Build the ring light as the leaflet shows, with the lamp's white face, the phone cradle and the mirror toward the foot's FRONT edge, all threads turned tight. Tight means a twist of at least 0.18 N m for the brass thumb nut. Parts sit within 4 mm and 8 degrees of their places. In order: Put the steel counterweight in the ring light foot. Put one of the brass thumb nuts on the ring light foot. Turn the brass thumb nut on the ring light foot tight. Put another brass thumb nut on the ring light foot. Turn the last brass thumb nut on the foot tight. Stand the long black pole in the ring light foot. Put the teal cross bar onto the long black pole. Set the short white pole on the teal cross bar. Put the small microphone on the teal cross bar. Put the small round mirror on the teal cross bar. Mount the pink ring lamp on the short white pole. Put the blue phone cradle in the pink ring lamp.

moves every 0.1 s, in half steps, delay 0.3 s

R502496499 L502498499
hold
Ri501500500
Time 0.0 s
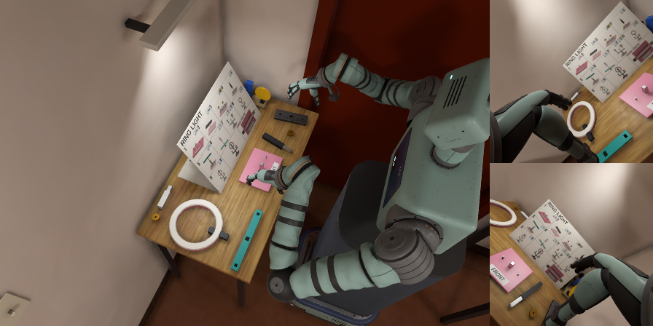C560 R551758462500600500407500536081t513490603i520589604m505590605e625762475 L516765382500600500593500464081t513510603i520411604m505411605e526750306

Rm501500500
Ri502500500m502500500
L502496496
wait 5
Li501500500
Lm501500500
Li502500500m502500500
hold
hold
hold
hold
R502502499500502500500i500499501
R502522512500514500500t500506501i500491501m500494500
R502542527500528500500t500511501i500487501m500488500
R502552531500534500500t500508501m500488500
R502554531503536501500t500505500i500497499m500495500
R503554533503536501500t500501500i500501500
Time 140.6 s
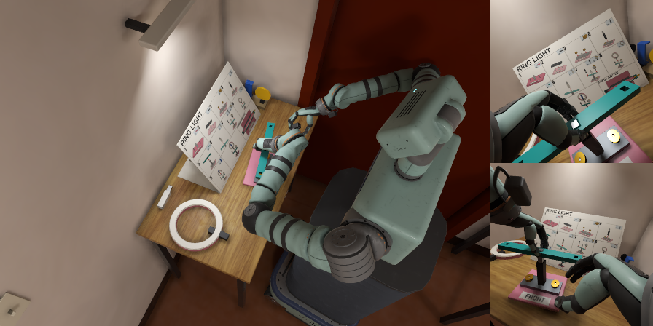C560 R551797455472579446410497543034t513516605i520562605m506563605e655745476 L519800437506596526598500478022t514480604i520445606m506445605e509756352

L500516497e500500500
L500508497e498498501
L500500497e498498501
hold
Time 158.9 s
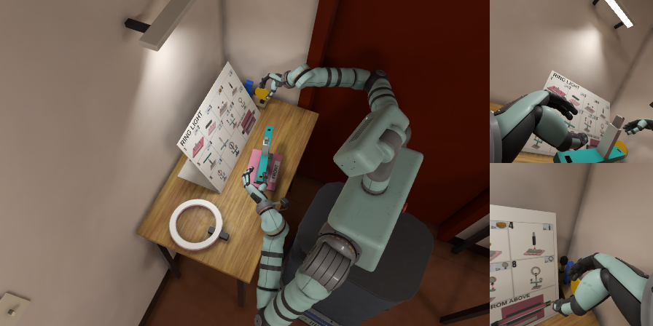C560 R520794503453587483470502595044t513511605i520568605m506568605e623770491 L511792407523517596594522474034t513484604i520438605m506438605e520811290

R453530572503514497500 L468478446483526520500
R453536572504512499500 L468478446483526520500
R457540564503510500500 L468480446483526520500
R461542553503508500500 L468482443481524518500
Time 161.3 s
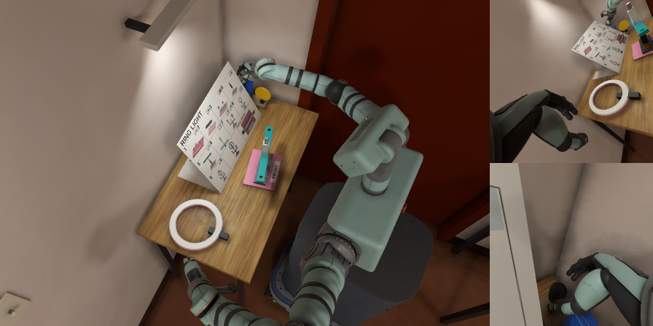C560 R497812534454588495490500600044t513511605i520568605m506568605e590777485 L463786320490598516554519418034t513484604i520438605m506438605e526699266

hold
hold
R503496500
L504498502
R503496500
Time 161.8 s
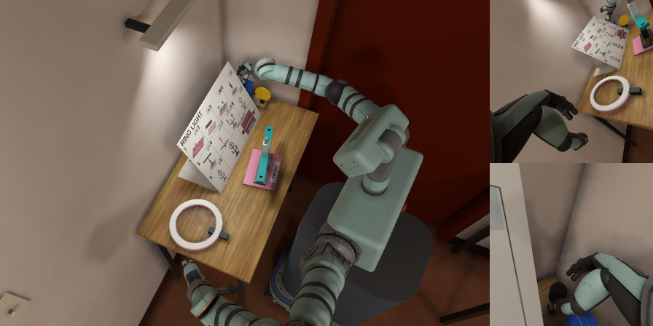C560 R497812534454588496490500600044t513511605i520568605m506568605e590777485 L463786320490598514555518418034t513484604i520438605m506438605e526699266

hold
hold
R497512497
R492526496
R490526498
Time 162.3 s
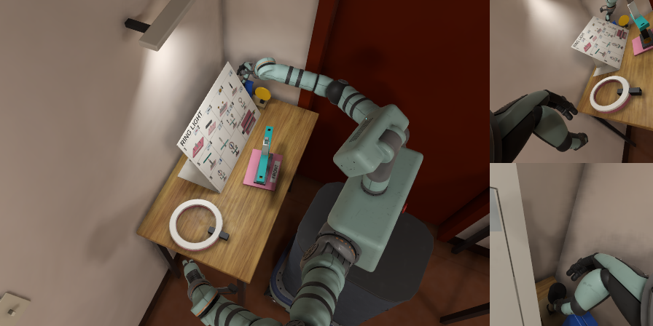C560 R497812534454588496490500600044t513511605i520568605m506568605e590777485 L463786320490598514555518418034t513484604i520438605m506438605e526699266

R490520498500498500500
R496510498
hold
hold
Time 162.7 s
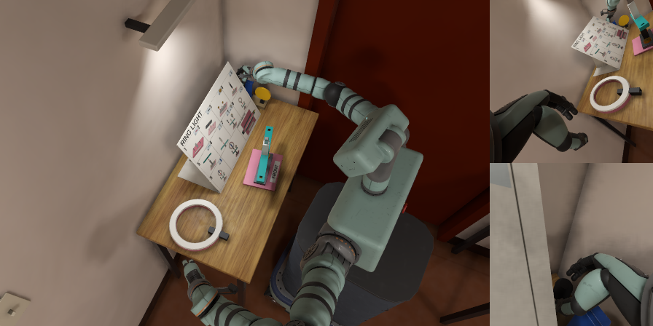C560 R495817533454588495490500600044t513511605i520568605m506568605e588778484 L463786320490598514555518418034t513484604i520438605m506438605e526699266

hold
R502498499t500506500i500495500m500495500
hold
Rt500506500i500495500m500495500
Rt500505500i500495500m500495500
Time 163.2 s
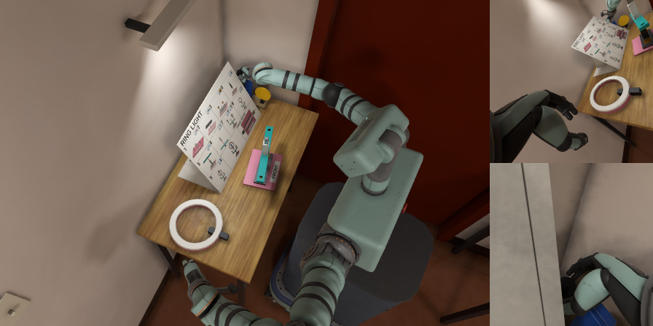C560 R494818533454588495490500599044t513511605i520568605m506568605e587778483 L463786320490598514555518418034t513484604i520438605m506438605e526699266

Rt500505500i500495500m500495500
Ri500495500m500495500
Rt500505500i500495500m500495500
Rt500504499i500498499m500499499
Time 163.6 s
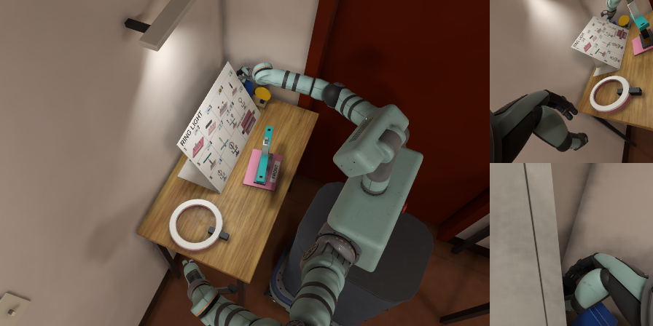C560 R494818533454588495490500599031t513517605i520561605m506561605e587778483 L463786320490598514555518418034t513484604i520438605m506438605e526699266

Rt501511497i500496498m500496498
Rt502518495i499493498m499493497
Rt502520494i499491498m499491497
hold
Rt501518495i499490498
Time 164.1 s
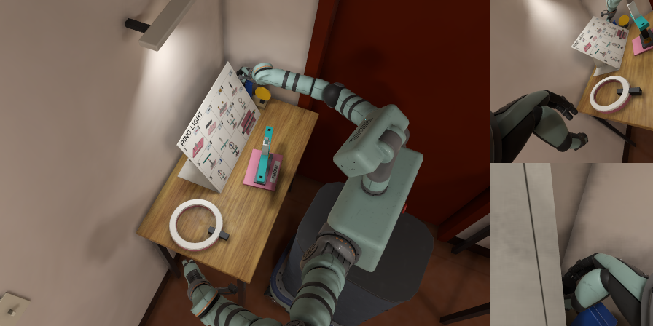C560 R494818533454588495490500599027t513519605i520559605m506559605e587778483 L463786320490598514555518418034t513484604i520438605m506438605e526699266

Rm500491497
hold
R502482499
R502456499
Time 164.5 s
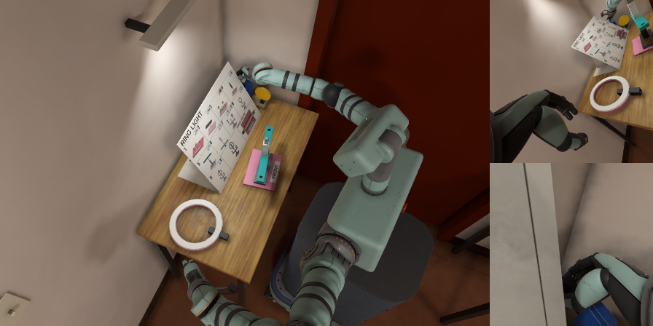C560 R494818533454588495490500599025t513521604i520559605m505559605e587778483 L463786320490598514555518418034t513484604i520438605m506438605e526699266

R503430500
R503410497e500464516
R505402493e501462517
R512404490e506466516
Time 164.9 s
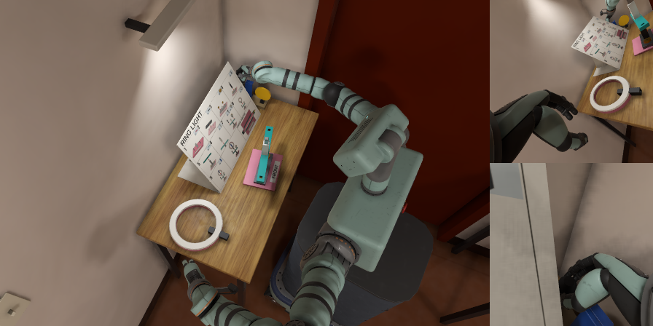C560 R494814533454588495490500599025t513521604i520558605m505559605e587777484 L463786320490598514555518418034t513484604i520438605m506438605e526699266

R517412483500496500500e513470515
R526420475500494500500
R536432468500492500500
R545442460498490501500
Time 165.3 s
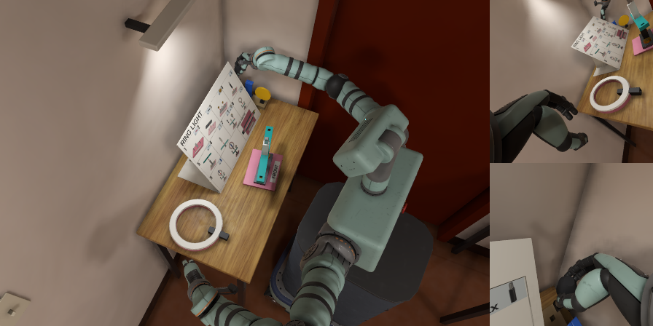C560 R495794532454588495490500599025t513521604i520558605m505559605e588770488 L463786320490598514555518418034t513484604i520438605m506438605e526699266

R550454454497486500500
R549466446499482498500
R545476442500478500500
R540484438499476498500
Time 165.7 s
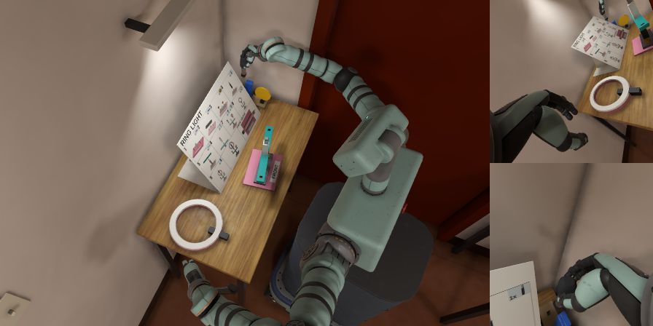C560 R502780525453588493484500599025t513521604i520558605m505559605e596766491 L463786320490598514555518418034t513484604i520438605m506438605e526699266

R533488436499474498500
R523492437499470498500
R510494437497468500500
R497496437498466501500
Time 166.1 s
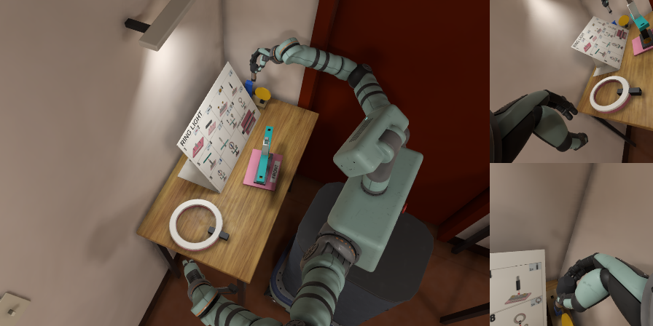C560 R512774513456588486469500595025t512521604i520558605m505559605e608764493 L463786320490598514555518418034t513484604i520438605m506438605e526699266

R490496438500464500500
R487496438499462498500
R486496439497464500500
R485496437498464501500
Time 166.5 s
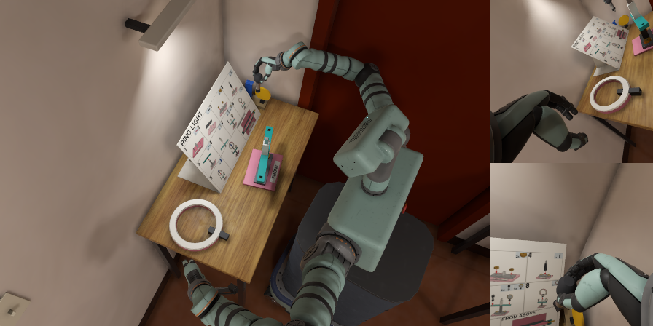C560 R514773499460589476448500586025t512521604i520558605m505559605e613764494 L463786320490598514555518418034t513484604i520438605m506438605e526699266

R486498439500464500500
R486498439500464500500
R485496437498464501500
R486496439498464501500e464518491
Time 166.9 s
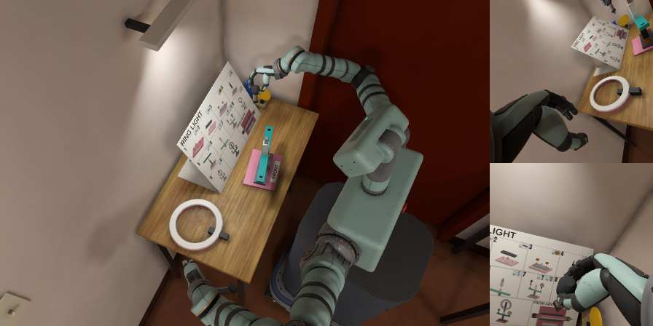C560 R511773485469589466427500568025t512521604i520558605m505559605e609765493 L463786320490598514555518418034t513484604i520438605m506438605e526699266

R486496439500464500500
R485496437500464500500
R487496438500464500500
R492498434500464500500
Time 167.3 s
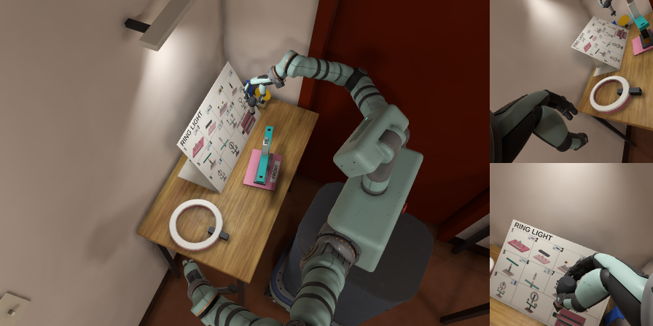C560 R508773471479589459411500545025t512521604i520558605m505559605e603768492 L463786320490598514555518418034t513484604i520438605m506438605e526699266

R497500430498466501500
R501502426498468501500
R509502423500468500500e466516484
R515506418500468500500
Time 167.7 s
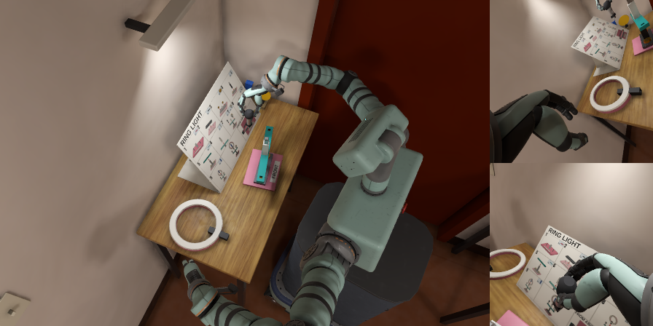C560 R505773457491589455402500519025t512521604i520558605m505559605e595769490 L463786320490598514555518418034t513484604i520438605m506438605e526699266

R519506414500470500500
R527508410499472498500
R531510409497472500500
R534512409498474501500e472522476
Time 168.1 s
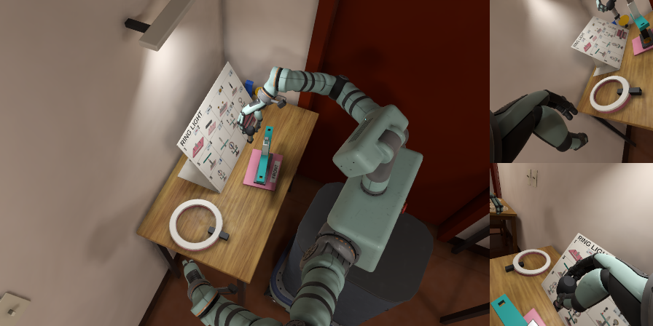C560 R506775439503589454400500494025t512521604i520558605m505559605e588772487 L463786320490598514555518418034t513484604i520438605m506438605e526699266

R528520425500478500500t503518495i498490497e477526475
R519530451500484500500e488530479
R511526473
R507510489
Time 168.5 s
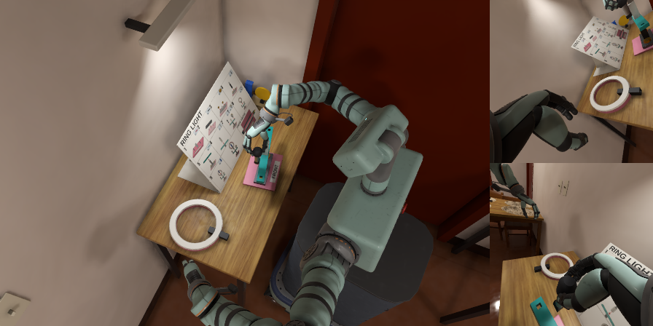C560 R513778419512589456404500474025t512521604i520558605m505559605e582775483 L463786320490598514555518418034t513484604i520438605m506438605e526699266

hold
hold
hold
hold
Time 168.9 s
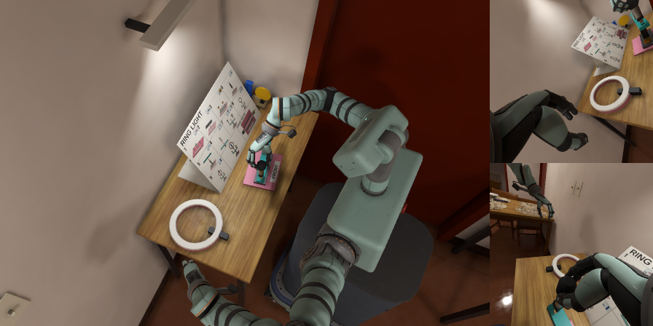C560 R515783412515589457406500467025t513521604i519558605m505558605e580780480 L463786320490598514555518418034t513484604i520438605m506438605e526699266

hold
R503500503
R503500503500498500500
Rt501518495
R503496500500500500500
hold
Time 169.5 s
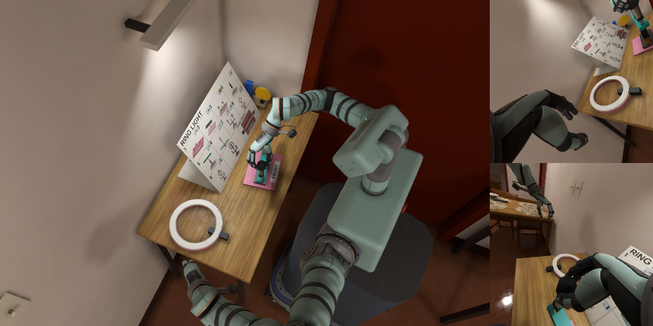C560 R515783412515589457406500467025t513521604i519558605m505558605e580780480 L463786320490598514555518418034t513484604i520438605m506438605e526699266

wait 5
R506498501500498503500
R507498499499496506500
R506500501
R503500500
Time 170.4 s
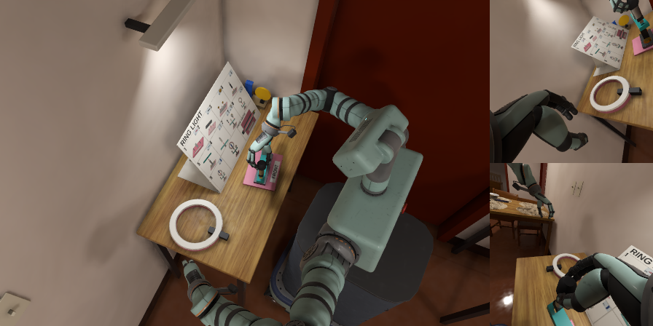C560 R515783412516589457406500466025t513521604i519558605m505558605e580780480 L463786320490598514555518418034t513484604i520438605m506438605e526699266

R503500500
R503502500t500518495
R503504500
R503508500
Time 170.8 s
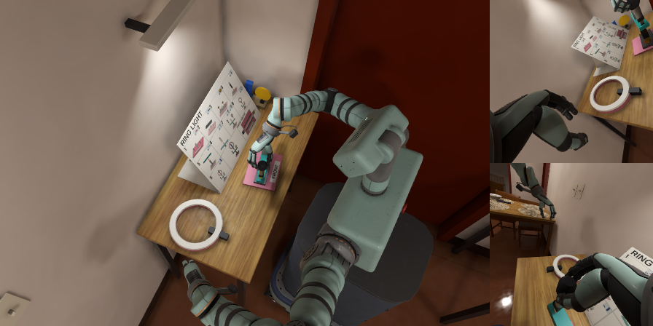C560 R516784412515589457406498465025t513521604i519558605m505558605e581781480 L463786320490598514555518418034t513484604i520438605m506438605e526699266

R503514500
R503518500
R503510500
hold
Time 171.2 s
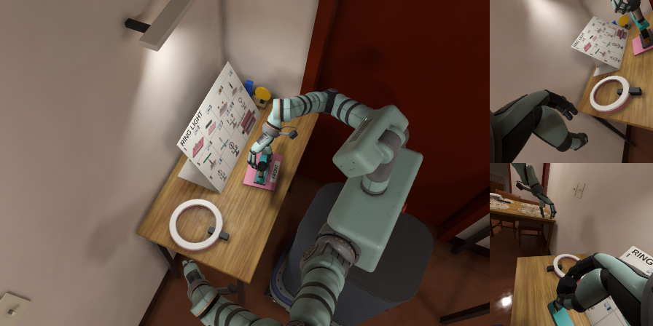C560 R516785412514589457406498465025t512521604i519558605m505558605e582782479 L463786320490598514555518418034t513484604i520438605m506438605e526699266

hold
Rt501514496i499493498m500494498
Rt500505499i500498499m500498499
Rt500499500i500501500m500501500
Rt500499500i500501500m500501500
Rt500498500i500502500m500502500
Rt500498500i500502500m500502500
Rt500494500i500506500m500506500
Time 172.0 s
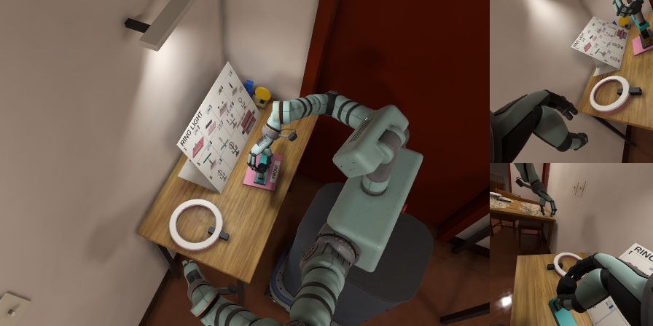C560 R516788412515589457406498465026t512520604i519559605m505559605e583784479 L463786320490598514555518418034t513484604i520438605m506438605e526699266

R503498500t501493500i500507500m500506500
hold
Rt501497500
hold
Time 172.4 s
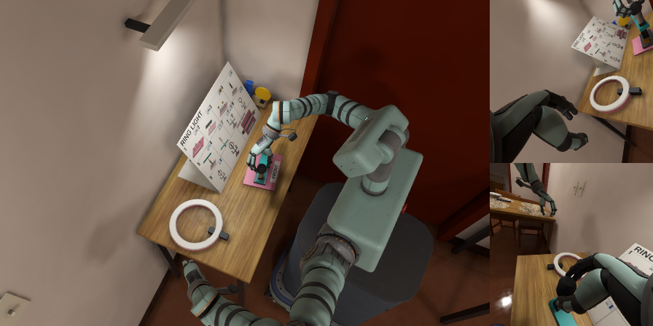C560 R516788412515589457406498465035t511515604i520563605m505564605e583784479 L463786320490598514555518418034t513484604i520438605m506438605e526699266

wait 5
R503492503
R497472513
R496452527
R500446544502508499500e505462522
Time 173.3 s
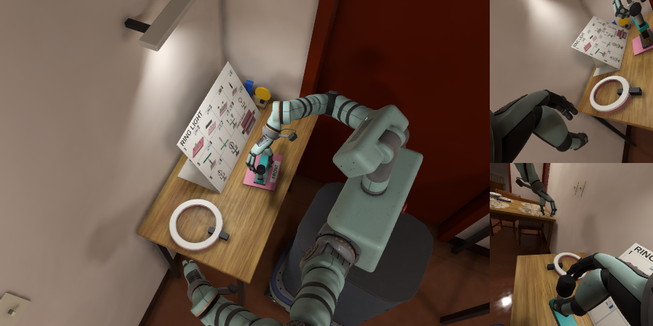C560 R516788412515589457406498465043t512511604i520567605m505567605e583784479 L463786320490598514555518418034t513484604i520438605m506438605e526699266

R507452562503518497500
R517470574505526496500
R522488580506532495500
R524496582506536492500
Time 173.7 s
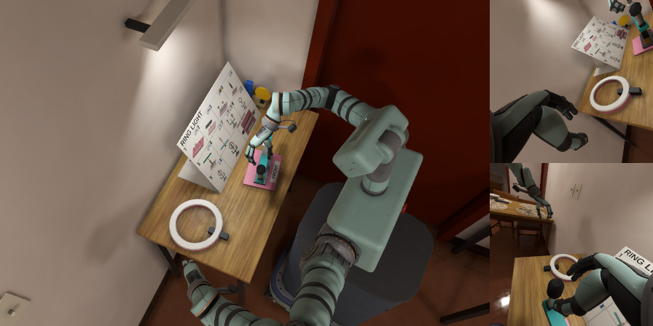C560 R515780417514589457406499467043t512511604i520567605m505567605e583778482 L463786320490598514555518418034t513484604i520438605m506438605e526699266

R521498579506536492500e555480522
R518502576506536492500
R516504570508536494500
R514504567508536494500
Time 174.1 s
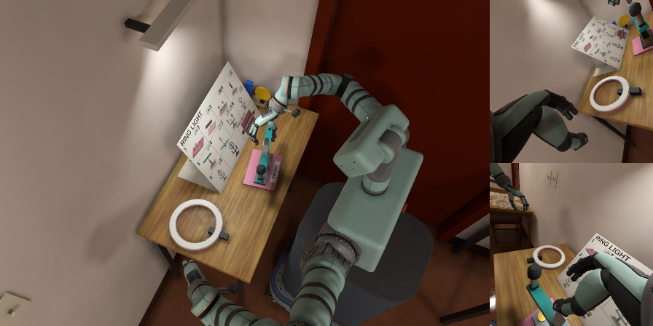C560 R518776435508590458401504490043t512511604i520567605m505567605e595770489 L463786320490598514555518418034t513484604i520438605m506438605e526699266

R511506564506536492500
R510510559506536492500
R509512558508536494500e521488503
R505512553508536494500e513492503
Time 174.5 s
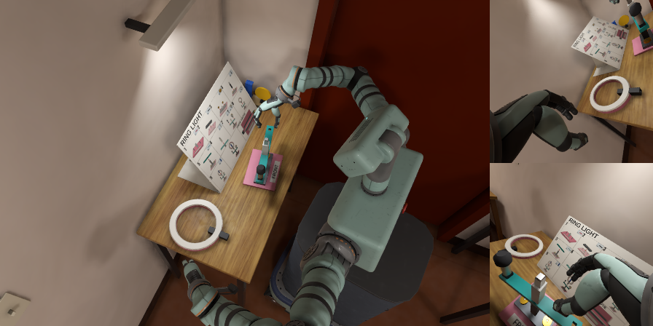C560 R521778451501592461402509518043t512511604i520567605m505567605e605766493 L463786320490598514555518418034t513484604i520438605m506438605e526699266

R502514550508536494500
R503516547508536494500
R503516547505536493500
R503516547506536492500
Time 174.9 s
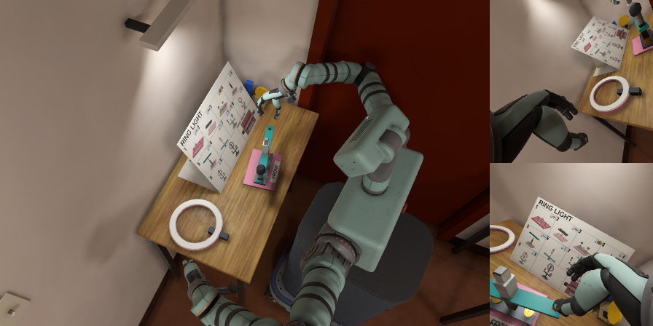C560 R522780462497594465410512541043t512511604i520567605m505567605e611762494 L463786320490598514555518418034t513484604i520438605m506438605e526699266

R501516546508536494500
R500516547508536494500
R500514547508536494500
R500516547508536494500
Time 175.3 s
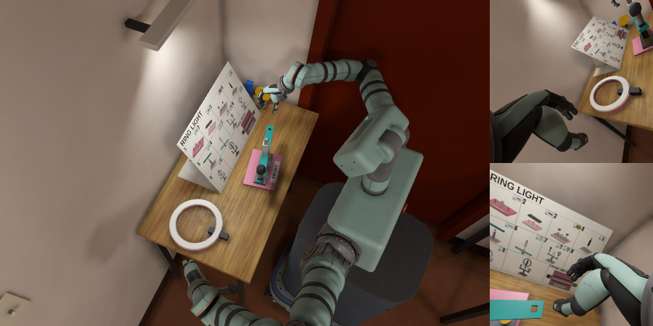C560 R522785475493596471428515568043t512511604i520567605m505567605e611759494 L463786320490598514555518418034t513484604i520438605m506438605e526699266

R501516546508536494500
R503516547506536492500
R500514547505536493500
R500516547506536495500
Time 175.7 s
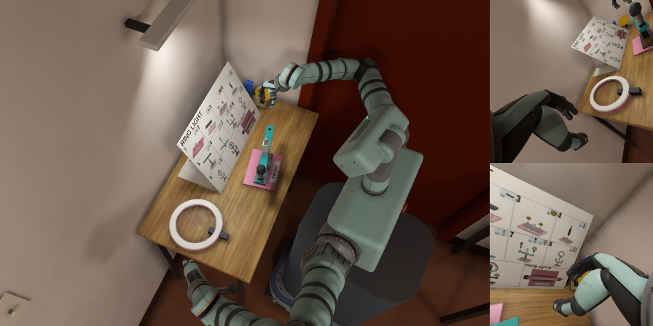C560 R522789486491597479450514585043t512511604i520567605m505567605e609758495 L463786320490598514555518418034t513484604i520438605m506438605e526699266

R501516546508536494500
R501516546508536494500
R500516547508536494500e469508494
R500516547506536492500e465510492
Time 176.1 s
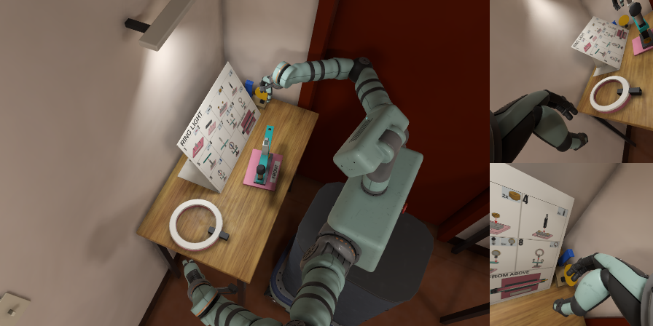C560 R522793496491599485476512596043t512511604i520567605m505567605e605757494 L463786320490598514555518418034t513484604i520438605m506438605e526699266

R501516546506536492500e464508491
R501516546508534494500
R500516547508534494500
R500520541508532494500
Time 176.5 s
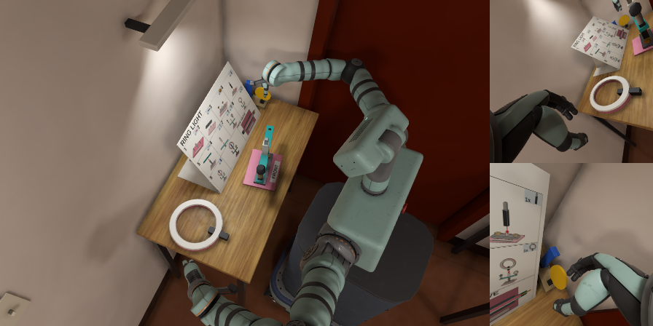C560 R521798507493599492504508600043t512511604i520567605m505567605e598758493 L463786320490598514555518418034t513484604i520438605m506438605e526699266

R501524536506528495500
R500534526503520497500
R501538514503510497500
R502524506502504499500
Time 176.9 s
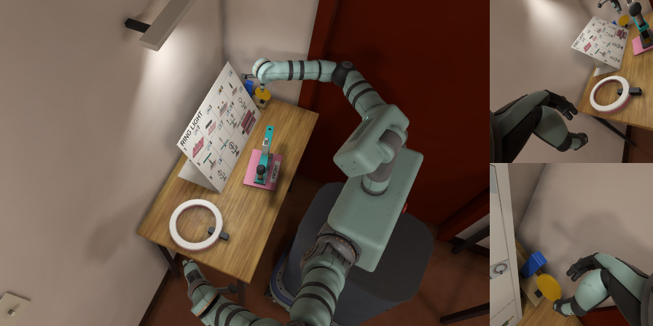C560 R521802518498600498530502595043t512511604i520567605m505567605e590759491 L463786320490598514555518418034t513484604i520438605m506438605e526699266

hold
R503496497501500502500
R503496497
hold
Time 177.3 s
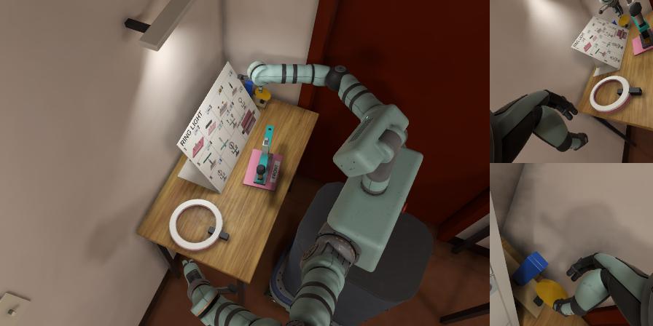C560 R521809522500600500540500592043t512511604i520567605m505567605e586762489 L463786320490598514555518418034t513484604i520438605m506438605e526699266

hold
hold
R502496499
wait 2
R503512497t500504500i500497500m500498500
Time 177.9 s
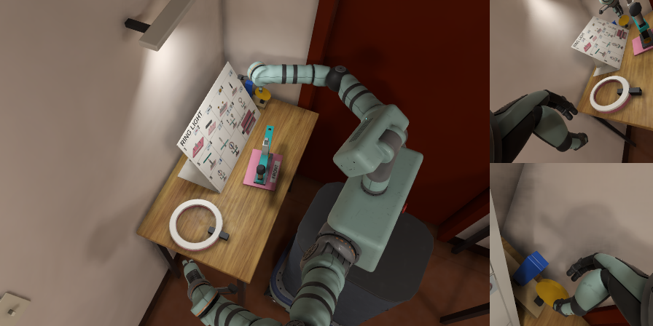C560 R521809521500600501540500592043t512511604i520567605m505567605e587762489 L463786320490598514555518418034t513484604i520438605m506438605e526699266

R503528497499502498500t500506500i500495500m500495500
R503530500
R503524500t500505500i500496500m500495500
R502512499t500501500i500499500m500499500
Rt501508499i500497500m500497499
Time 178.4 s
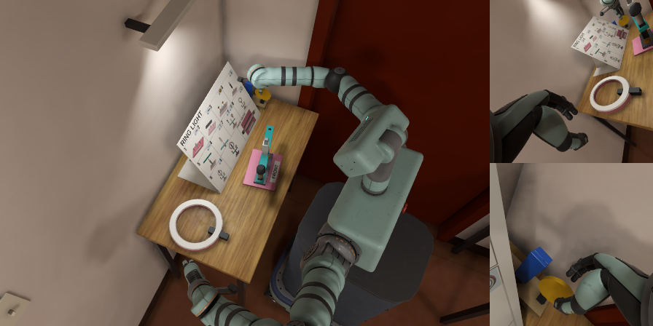C560 R521814521500600500541500591037t512515604i520564605m505564605e586764489 L463786320490598514555518418034t513484604i520438605m506438605e526699266

Rt500501500i500499500m500498500
Rt501506499i500497500m500497500
Rt500500501i500499501m500499501
Rt500503500i500496500m500496500
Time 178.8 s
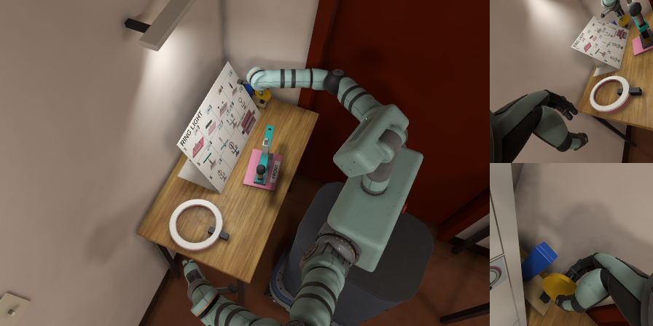C560 R521816521500600500541500591029t513520604i520561605m505561605e586766488 L463786320490598514555518418034t513484604i520438605m506438605e526699266

Rt499502500i500496500m500496500
Rt500504500i500494500m500495500
Rt500504500m500496500
Ri500495500m500496500
Rt500504500i500494500m500495500
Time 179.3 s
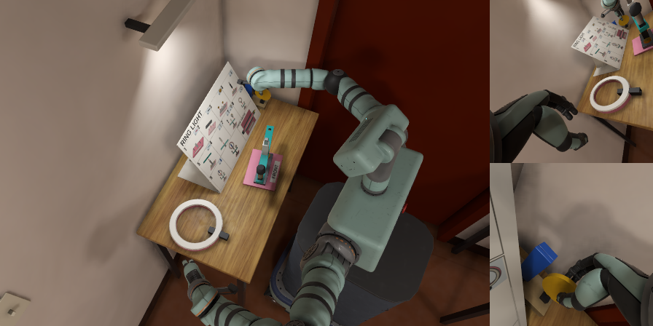C560 R521816521500600500541500591022t513522604i520558605m505557605e586766488 L463786320490598514555518418034t513484604i520438605m506438605e526699266

Rt500504500i500494500
Rt500504500i500495500m500495500
Rt500504500i500494500m500495500
Rt500504500i500494500m500495500
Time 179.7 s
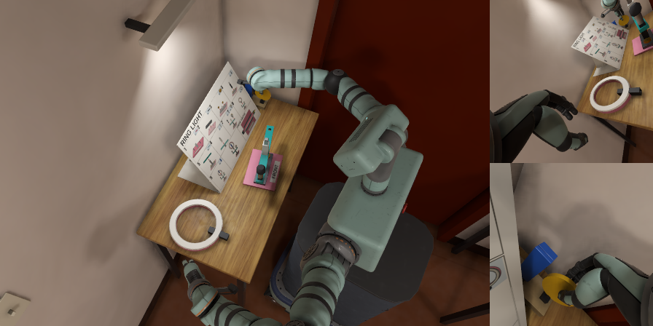C560 R521816521500600500541500591013t513526604i520552605m505552605e586766488 L463786320490598514555518418034t513484604i520438605m506438605e526699266

Rt500501500i500498500m501500500
Rt500507498i499497498m500498499
Rt501513495i499495497m500496497
Rt501516493i498493496m499494496
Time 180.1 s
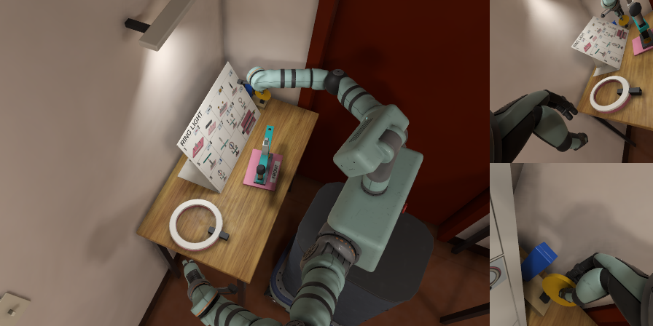C560 R521816521500600500541500591005t513529605i520547606m505547606e586766488 L463786320490598514555518418034t513484604i520438605m506438605e526699266

Rt502515494
Ri498491497m499492497
hold
Rm500493497
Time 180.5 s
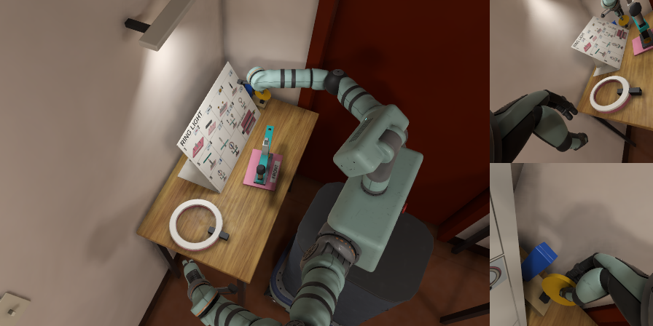C560 R521816521500600500541500591003t513531604i520546605m505547605e586766488 L463786320490598514555518418034t513484604i520438605m506438605e526699266

R503494500
R503478500
R505462496
R514460489500490500500
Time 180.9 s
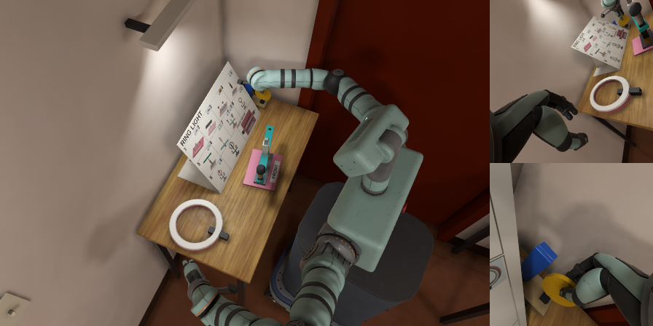C560 R521816521500600500541500591003t513531604i520546606m505546605e586766488 L463786320490598514555518418034t513484604i520438605m506438605e526699266

R524466482500482500500
R534474475498474501500
R537482469498466501500
R534488469500464500500
